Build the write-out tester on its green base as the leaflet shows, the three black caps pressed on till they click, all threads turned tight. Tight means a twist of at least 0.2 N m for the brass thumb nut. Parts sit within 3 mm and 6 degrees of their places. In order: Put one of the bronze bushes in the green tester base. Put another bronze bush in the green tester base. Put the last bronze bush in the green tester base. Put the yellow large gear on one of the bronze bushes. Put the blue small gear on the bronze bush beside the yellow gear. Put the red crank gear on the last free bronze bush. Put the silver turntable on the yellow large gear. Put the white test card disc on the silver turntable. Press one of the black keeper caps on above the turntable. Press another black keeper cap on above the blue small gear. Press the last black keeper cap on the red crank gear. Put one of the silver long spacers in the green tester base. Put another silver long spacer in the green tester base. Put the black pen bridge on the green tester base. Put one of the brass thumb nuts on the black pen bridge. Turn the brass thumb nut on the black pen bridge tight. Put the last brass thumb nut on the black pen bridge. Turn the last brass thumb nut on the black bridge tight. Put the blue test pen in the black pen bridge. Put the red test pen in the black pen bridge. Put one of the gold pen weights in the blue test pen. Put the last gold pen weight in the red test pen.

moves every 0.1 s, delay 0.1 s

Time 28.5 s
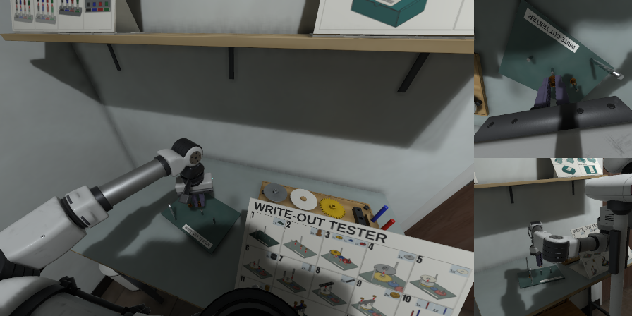C538 R468623340501600500402501481011e417564265

hold
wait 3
R501507500501501500505
R501514499
R501515499
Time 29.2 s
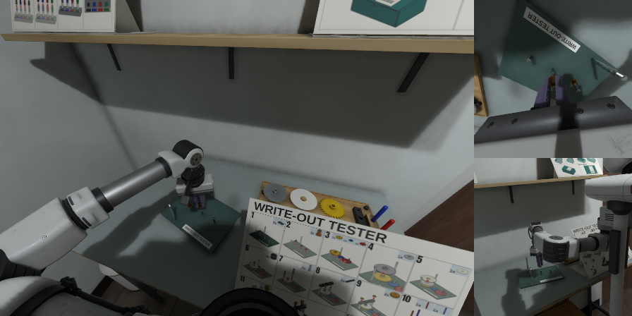C538 R469626340501600501402501482011e417566265

R501513500
R501512500
R500513500
R500515500
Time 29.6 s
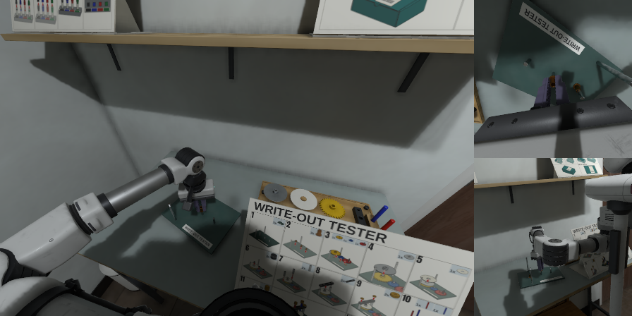C538 R469631340501600501402501482011e417568265

R501517500
R500513500
R500509500
hold
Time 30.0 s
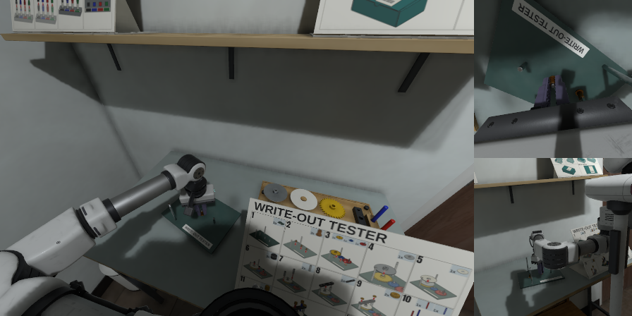C538 R469637340501600501402501482011e416571266

hold
R501500500
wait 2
R500500500500500499511
hold
